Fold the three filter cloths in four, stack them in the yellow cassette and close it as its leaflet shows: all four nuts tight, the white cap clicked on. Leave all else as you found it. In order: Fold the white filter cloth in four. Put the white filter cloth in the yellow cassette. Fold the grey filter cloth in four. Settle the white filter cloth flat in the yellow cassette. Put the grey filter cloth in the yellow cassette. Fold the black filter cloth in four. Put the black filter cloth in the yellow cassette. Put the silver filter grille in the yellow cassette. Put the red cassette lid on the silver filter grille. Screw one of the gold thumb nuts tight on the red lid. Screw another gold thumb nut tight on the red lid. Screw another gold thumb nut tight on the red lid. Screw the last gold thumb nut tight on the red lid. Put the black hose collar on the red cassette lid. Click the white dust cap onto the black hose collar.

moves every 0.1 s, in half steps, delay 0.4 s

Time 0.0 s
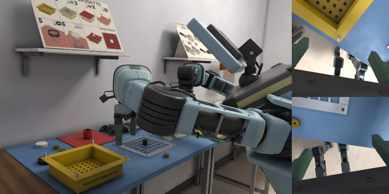C509 R547570525500600500533500594110e588526589 L486573454500600500534500594110e508530381

hold
E499490
E495465
E491431
E487401
E485386
E486390
E489414
E493448
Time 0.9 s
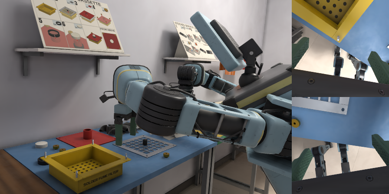C509 R547570525500600500533500594110e588526589 L485573454500600500534500594110e509530381

hold
hold
hold
hold
hold
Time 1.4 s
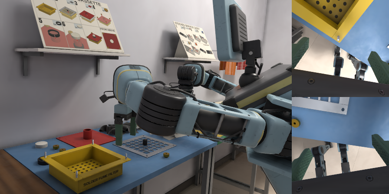C509 R547570525500600500533500594110e588526589 L486573454500600500534500594110e509530381

hold
B500499498
B503497489
B507493473
B511488457
B514484444
B516482435
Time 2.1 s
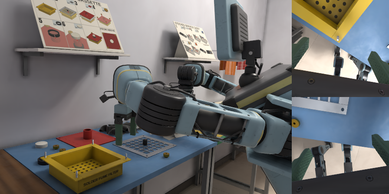C509 R548569526500600500534500594110e589526590 L485573456500600500535500594110e507530383

B516481431
B516481432
B515483437
B513486447
B509489461
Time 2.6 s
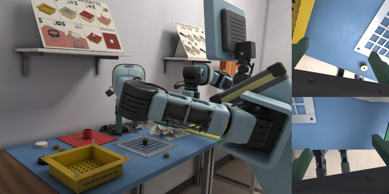C509 R561570552500600500553500585110e615526606 L485573496500600500554500584110e492530420

B505494477
hold
hold
hold
hold
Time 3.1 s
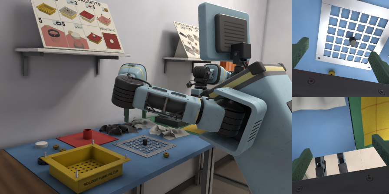C509 R576570571499600499567501574110e639526614 L492573529500600499568501574110e485530453

hold
E502505
E508526
E517558
E526591
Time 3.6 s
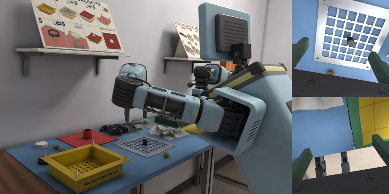C509 R576570571500600500567500574110e638526614 L492573529500600500568500574110e485530452

E532614
E534620
E531608
E523579
hold
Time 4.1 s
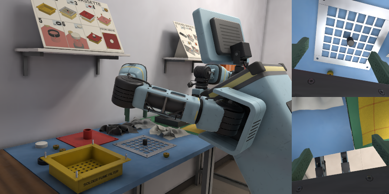C509 R576570571500600500567500574110e638526614 L492573529500600500568500574110e485530452

hold
hold
hold
hold
hold
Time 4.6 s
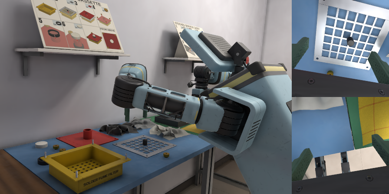C509 R576570571500600500567500574110e638526614 L492573529500600500568500574110e485530452

hold
L504508502500500500494
L510516502500500500481
L515526502
L520534504500500500480
L527544506
L531552507500498500475
L531556507
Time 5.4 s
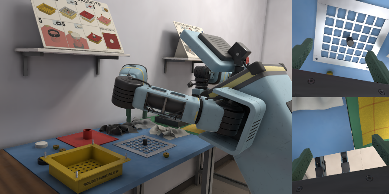C509 R576570571500600500567500574110e638526614 L493575529500600500568500574091e484531453

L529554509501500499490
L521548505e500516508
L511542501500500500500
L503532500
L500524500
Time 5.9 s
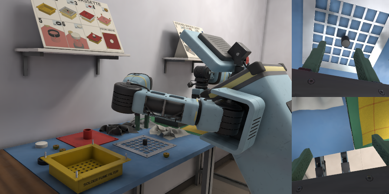C509 R576570571500600500567500574110e638526614 L500588531500600500567500574047e484537455

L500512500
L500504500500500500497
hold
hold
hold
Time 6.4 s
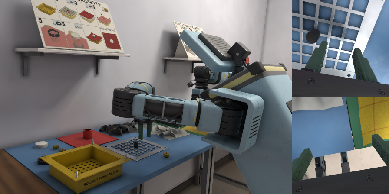C509 R576570571500600500567500574110e638526614 L503597531500600500567500574047e484540456

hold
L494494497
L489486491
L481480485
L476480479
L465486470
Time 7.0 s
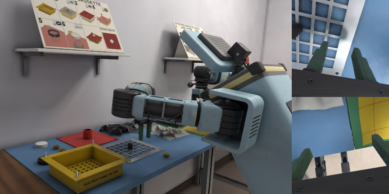C509 R576570571500600500567500574110e638526614 L502597531500600500567500574044e484540455

L457492461
L453498457
L453504457e498498450
L462516464
L473528476500500500497
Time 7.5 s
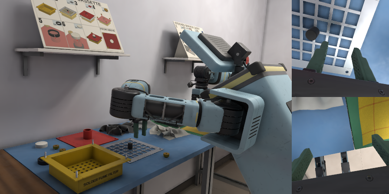C509 R576570571500600500567500574110e638526614 L494593524500600500567500574044e483539447

L485538486
L493540495
L500534500
L500524500
L501514499
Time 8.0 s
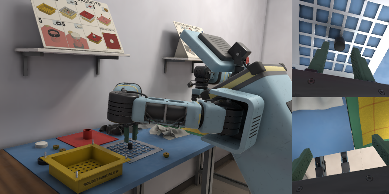C509 R576570571500600500567500574110e639526614 L485598516500600500567500574041e482541438

hold
hold
hold
L499500501500500500460
hold
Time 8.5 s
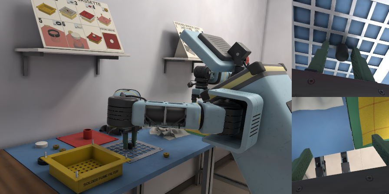C509 R576570571500600500567500574110e638526614 L485603516500600500567500574041e482544438

hold
hold
hold
hold
hold
hold
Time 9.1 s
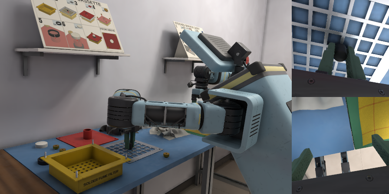C509 R576570571500600500567500574110e638526614 L485603516500600500567500574021e482544439

L500496500
L500490500
L501484499
L499482496
L492486488
L485490481
L481496476
L483498475
L483498475
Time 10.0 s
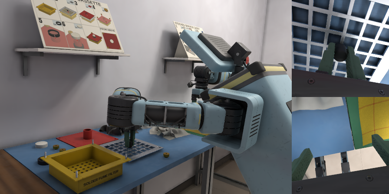C509 R576570571500600500567500574110e638526614 L485601515500600500567500574021e482543437

L484498477
L487504482e502496482
L492510491
L496510496
L500510497
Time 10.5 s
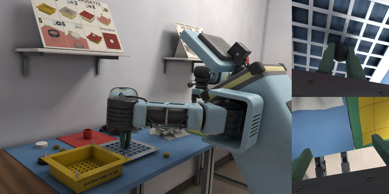C509 R576570571500600500567500574110e638526614 L480600509500600500567500574021e483544431

hold
hold
hold
hold
hold
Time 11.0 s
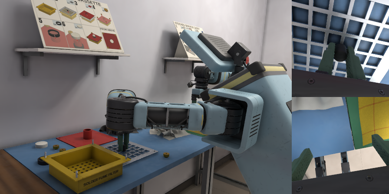C509 R576570571500600500567500574110e638526614 L479603507500600500567500574021e483544430

hold
L500500500
hold
L500502500
L499502501
L500504500
L500502500
L500498500
hold
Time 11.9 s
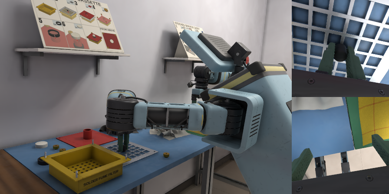C509 R576570571500600500567500574110e638526614 L479603507500600500567500574021e483544430

hold
hold
hold
hold
L501500499500500500517
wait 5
R499502501500500500497 L500488500
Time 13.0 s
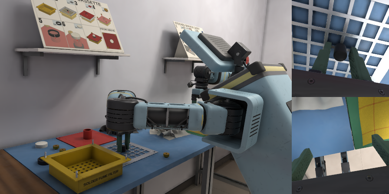C509 R576570571500600500567500574110e638526614 L479603507500600500567500574038e483544430

R496506504500500500490 L500474500
R493510507 L500460500
R491514508500500500490 L503450503
R490518509 L514448512
R487520512500500500490 L527454524
R486522515 L543470539
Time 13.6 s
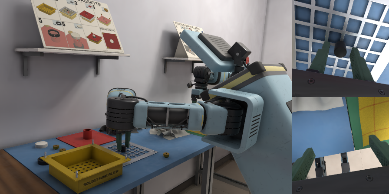C509 R575571571500600500567500574100e638527614 L479598507500600500567500574038e483543429

R485524516500500500490 L557486551e497484551
R486524515 L565494554e499486555
R485522513500500500490 L567496556e501490561
R485524513 L567496556e504494567
R484524515500500500490 L565494557500500500497e507488567
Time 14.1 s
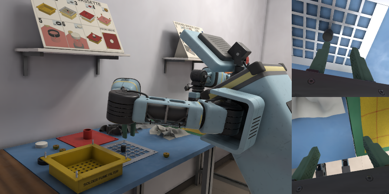C509 R571576575500600499567500574070e637530615 L488589515500600500567500574038e483538437

R485524513 L565496557500500500497
R485522513501500501494 L565496557
R487524512 L564500556
R488524511500500500496 L561506558
R488524511 L559512560
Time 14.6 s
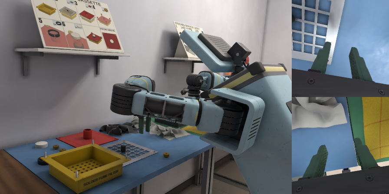C509 R567582578500600499567500574050e635534615 L505587530499600500567501574035e484535455

R490522509 L558516558e526500568
R493518507 L551516551e525502558
R494516505500500500496 L542512543e524504551
R496512504 L531510531e518504535
R497510503 L522508521e513500523
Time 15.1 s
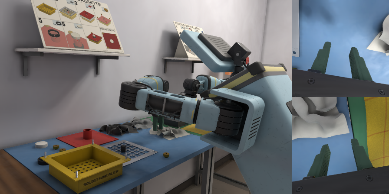C509 R564589581500600499567500574040e633537615 L522589545500600500567501574035e490536474

L511504512
hold
hold
hold
R500504500 L501504501
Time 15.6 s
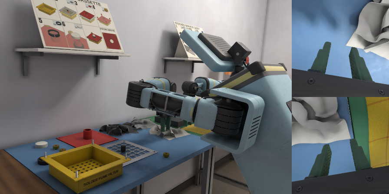C509 R563592582500600499567500574036e633539615 L530592553500600500567501574035e495536484

R500508500 L503510500
R500514500 L504518502
R499518499 L504522502
R499522499501500501500 L506528503
R499526499e496502498 L506534503
R499526499e496502498 L507534505501500499500
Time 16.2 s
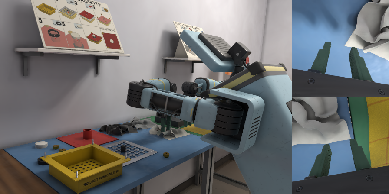C509 R563593582500600499567500574036e633539615 L530593553500600500567500574035e495537484

R499524499e497510500 L508528509
R500522500 L515520513
R500518500 L519512521
R500514500 L520504522
R500512500501500499500 L516502518
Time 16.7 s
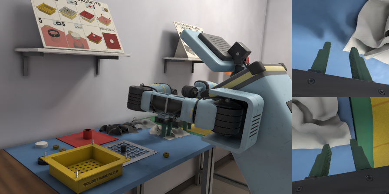C509 R562599582500600500567500574036e632541615 L532601554500600501567499574035e495541486

R500508500 L512502513
R500504500 L509502510
R500502500 L505500506
hold
hold
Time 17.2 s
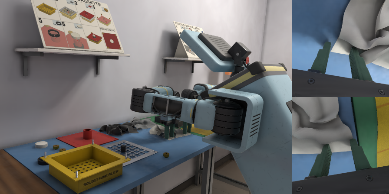C509 R562603582500600501567500574036e631543615 L536604559500600501567499574035e499543491

L500500500
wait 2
R500502500 L500502500
R500506500 L500506500
R500508500 L500508500
R500506500 L500508500
L500506500
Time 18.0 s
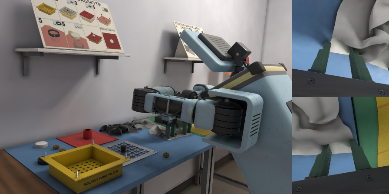C509 R562604582500600501567500574036e631544615 L537604560500600501567499574035e499543492

R500508500 L500508500
hold
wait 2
R500506500500500500496 L500508500499500499496
hold
L500506500500500500500
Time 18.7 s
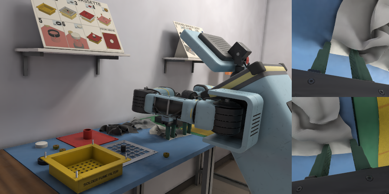C509 R562604582499600501567500574035e632544615 L537605560500600501567499574035e499544492

R501508501
R501506501499500499496 L500506500500500500496
hold
R501508501501500499497 L500506500500500500497
hold
R500506500500500500497 L499508499499500499497
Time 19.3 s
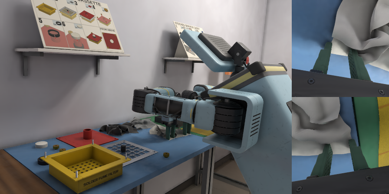C509 R562604582499600500567500574028e632544616 L537605560500600501567500574028e500544492

hold
R501508501 L500506500
hold
R501508501500500497496 L500506500500500500496
hold
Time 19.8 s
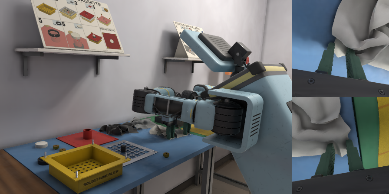C509 R562604582499600500567500574022e632544616 L537605560500600501567499574022e499544492

R500506500
L500508500
R501508501500500500496 L500508500500500500495
L500506500
R503506500500500500497
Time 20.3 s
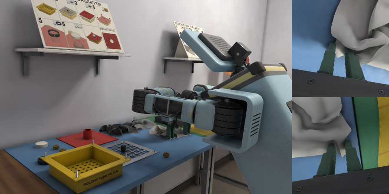C509 R562604582500600500567500574018e631544615 L537605560500600501567499574019e499544492

hold
R500508500501500499497 L499506499499500499496
hold
L499508499500500500497
R501506501499500499503
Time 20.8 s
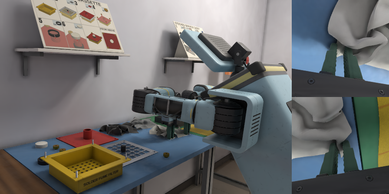C509 R562604582499600500567500574011e632544616 L537605560500600501567499574014e499544492

R501506501499500499497
L499506501
R500508500
R500508500500502500505
R500506500500502500495 L499506499499500501495
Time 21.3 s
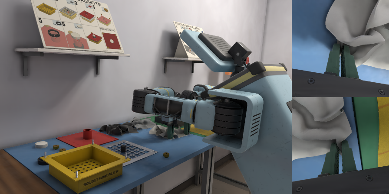C509 R562604582500600500567500574008e632544615 L538605560500600501567499574005e499544492

hold
L499508499
R500508500
hold
hold
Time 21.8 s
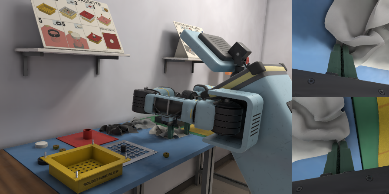C509 R562604582499600500568500574002e632544615 L538605560500600501567499574002e500544492

R500502500 L499500499
R500494500 L496494498
R499484499499498499500 L494482497
R497474500 L495470494
R497464500 L493462493499500499500
R496458498 L490458492
R493456498 L489454491
R490456498 L488454489
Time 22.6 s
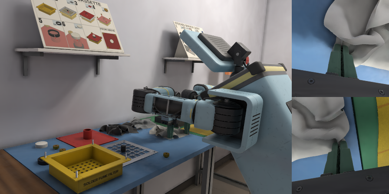C509 R562602582500600500567500574002e631543615 L537602559500600500567500574002e499542491

R489458499 L486458488
R489460499 L485458489e494470484
R486458499 L484458488e494472484
R487458498 L482458486
R486458499 L482460486
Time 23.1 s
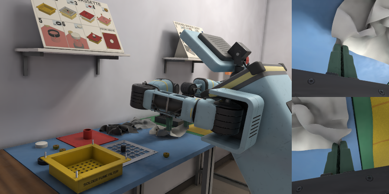C509 R561591581500600500567500574002e630538615 L534591557501600500567500574002e497537488

R486458499 L484458488
R486458499e486474491 L484458488
R487458498e489472491 L482458486
R487460498 L481458488
R487460498 L481460488
